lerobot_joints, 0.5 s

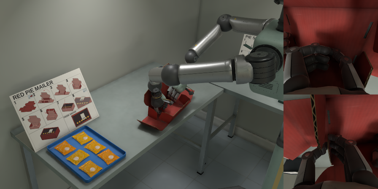R joints 86 19 -123 90 -48 -24 69, 585 -101 36, 37 0 -93, 0 100 0, 0, tips 0 -12 144, 23 2 146, 0 4 146, -23 4 146. L joints 76 20 -109 67 -47 10 50, 588 49 14, 1 -36 -93, 0 93 -36, 0, tips 0 -4 142, 23 -11 108, 0 -11 108, -23 -11 108. Torso joints 814. Base. Camera -124 1383 1051, 46 -72 -52, -84 -55 2
{"right_j1.pos": 86.0, "right_j2.pos": 19.1, "right_j3.pos": -123.0, "right_j4.pos": 90.1, "right_j5.pos": -48.1, "right_j6.pos": -24.3, "right_j7.pos": 69.1, "right_grip.pos": 0, "right_thumb_x.pos": 0.0, "right_thumb_y.pos": -11.9, "right_thumb_z.pos": 144.3, "right_index_x.pos": 23.0, "right_index_y.pos": 2.5, "right_index_z.pos": 145.9, "right_middle_x.pos": 0.0, "right_middle_y.pos": 3.6, "right_middle_z.pos": 145.8, "right_ring_x.pos": -23.0, "right_ring_y.pos": 4.2, "right_ring_z.pos": 146.1, "left_j1.pos": 75.5, "left_j2.pos": 19.7, "left_j3.pos": -109.0, "left_j4.pos": 67.0, "left_j5.pos": -46.7, "left_j6.pos": 9.9, "left_j7.pos": 49.9, "left_grip.pos": 0, "left_thumb_x.pos": 0.0, "left_thumb_y.pos": -3.6, "left_thumb_z.pos": 142.1, "left_index_x.pos": 23.0, "left_index_y.pos": -11.1, "left_index_z.pos": 108.4, "left_middle_x.pos": 0.0, "left_middle_y.pos": -11.5, "left_middle_z.pos": 108.0, "left_ring_x.pos": -23.0, "left_ring_y.pos": -11.1, "left_ring_z.pos": 108.4, "t1.pos": 814.5, "forward.pos": 0.0, "left.pos": 0.0, "turn_left.pos": 0.0}

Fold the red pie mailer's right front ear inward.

{"right_j1.pos": 85.0, "right_j2.pos": 18.9, "right_j3.pos": -123.0, "right_j4.pos": 88.3, "right_j5.pos": -48.3, "right_j6.pos": -21.7, "right_j7.pos": 68.1, "right_grip.pos": 0, "right_thumb_x.pos": 0.0, "right_thumb_y.pos": 0.6, "right_thumb_z.pos": 138.4, "right_index_x.pos": 23.0, "right_index_y.pos": -4.0, "right_index_z.pos": 142.8, "right_middle_x.pos": 0.0, "right_middle_y.pos": -1.5, "right_middle_z.pos": 143.6, "right_ring_x.pos": -23.0, "right_ring_y.pos": -3.9, "right_ring_z.pos": 142.9, "left_j1.pos": 74.1, "left_j2.pos": 18.2, "left_j3.pos": -110.0, "left_j4.pos": 64.2, "left_j5.pos": -46.2, "left_j6.pos": 10.1, "left_j7.pos": 49.3, "left_grip.pos": 22, "left_thumb_x.pos": 0.0, "left_thumb_y.pos": 33.4, "left_thumb_z.pos": 154.1, "left_index_x.pos": 23.0, "left_index_y.pos": -11.1, "left_index_z.pos": 108.4, "left_middle_x.pos": 0.0, "left_middle_y.pos": -12.0, "left_middle_z.pos": 108.5, "left_ring_x.pos": -23.0, "left_ring_y.pos": -11.1, "left_ring_z.pos": 108.4, "t1.pos": 812.9, "forward.pos": 0.1, "left.pos": 0.1, "turn_left.pos": 0.0}
